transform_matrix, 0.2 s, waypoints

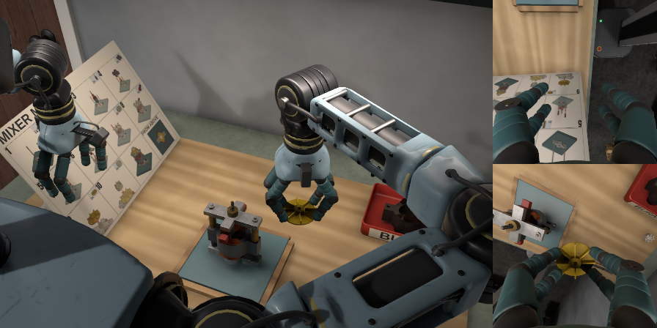R 451 -204 211, 0 -1 -100, 37 -93 1, 38, tips 18 -26 130, 19 28 131, -19 28 131, -19 -27 131. L 391 193 215, 1 0 -100, -100 6 -1, 74, tips 18 45 131, 19 -45 131, -19 -45 131, -19 45 131. Base. Camera -116 -324 780, 72 27 -64, 34 -94 -1
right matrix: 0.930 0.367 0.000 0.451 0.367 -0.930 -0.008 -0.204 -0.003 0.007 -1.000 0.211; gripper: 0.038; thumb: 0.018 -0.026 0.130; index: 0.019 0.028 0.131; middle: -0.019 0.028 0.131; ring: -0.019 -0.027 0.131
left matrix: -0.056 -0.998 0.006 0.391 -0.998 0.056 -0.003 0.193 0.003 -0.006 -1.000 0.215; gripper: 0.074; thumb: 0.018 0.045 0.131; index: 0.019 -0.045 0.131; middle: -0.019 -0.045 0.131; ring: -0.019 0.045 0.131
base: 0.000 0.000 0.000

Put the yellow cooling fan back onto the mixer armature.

right matrix: 0.930 0.367 0.000 0.454 0.367 -0.930 0.001 -0.120 0.000 -0.001 -1.000 0.216; gripper: 0.023; thumb: 0.018 -0.021 0.129; index: 0.019 0.017 0.128; middle: -0.019 0.017 0.128; ring: -0.019 -0.016 0.128
left matrix: -0.056 -0.998 0.006 0.391 -0.998 0.056 -0.005 0.193 0.004 -0.006 -1.000 0.215; gripper: 0.075; thumb: 0.018 0.046 0.131
